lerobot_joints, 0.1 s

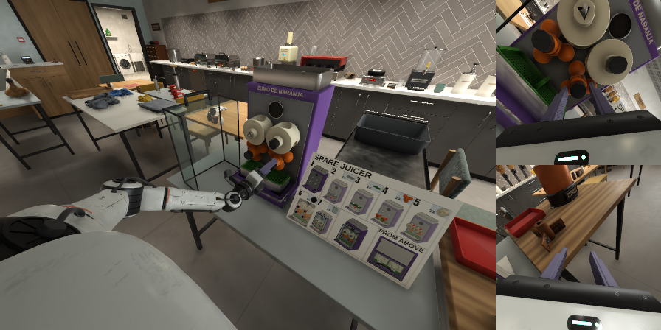R joints -24 26 -14 127 144 69 99, 403 -374 70, 69 -49 -53, -72 -55 -43, 56. L joints 33 55 -63 89 -60 -41 -170, 661 365 182, 100 4 0, 2 -44 90, 52. Torso joints 397. Base. Head 40 36. Camera 137 56 622, 62 52 -59, 64 -77 0
{"right_j1.pos": -24.2, "right_j2.pos": 25.9, "right_j3.pos": -13.8, "right_j4.pos": 126.8, "right_j5.pos": 144.0, "right_j6.pos": 69.2, "right_j7.pos": 99.3, "right_grip.pos": 44, "left_j1.pos": 33.2, "left_j2.pos": 55.1, "left_j3.pos": -63.5, "left_j4.pos": 88.7, "left_j5.pos": -59.6, "left_j6.pos": -40.7, "left_j7.pos": -169.8, "left_grip.pos": 41, "t1.pos": 397.0, "forward.pos": 0.0, "left.pos": 0.0, "turn_left.pos": 0.0, "pan.pos": 40.0, "tilt.pos": 36.0}

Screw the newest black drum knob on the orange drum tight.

{"right_j1.pos": -24.2, "right_j2.pos": 25.9, "right_j3.pos": -13.8, "right_j4.pos": 126.8, "right_j5.pos": 144.0, "right_j6.pos": 69.2, "right_j7.pos": 99.3, "right_grip.pos": 44, "left_j1.pos": 32.8, "left_j2.pos": 55.0, "left_j3.pos": -62.9, "left_j4.pos": 88.7, "left_j5.pos": -59.8, "left_j6.pos": -40.5, "left_j7.pos": -167.4, "left_grip.pos": 41, "t1.pos": 397.0, "forward.pos": 0.0, "left.pos": 0.1, "turn_left.pos": 0.0, "pan.pos": 40.0, "tilt.pos": 36.0}
